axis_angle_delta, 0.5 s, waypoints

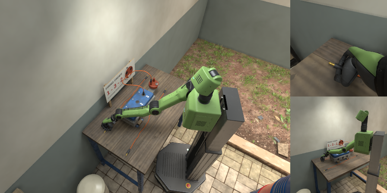R 701 -20 -3, 4 40 -92, 96 -28 -8, 3, tips 18 34 106, 19 58 107, 6 45 63, -10 42 56. Base. Camera 304 675 1389, 7 -62 -78, -99 -13 1

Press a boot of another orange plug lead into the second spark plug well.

position: -0.7 -2.2 7.3; rotation: -0.62 -0.41 0.67 6.7; gripper: 0.0; thumb: 0.1 1.1 -0.6; index: 0.2 -1.2 -0.7; middle: 0.0 0.0 0.0; ring: 0.0 0.1 -0.1
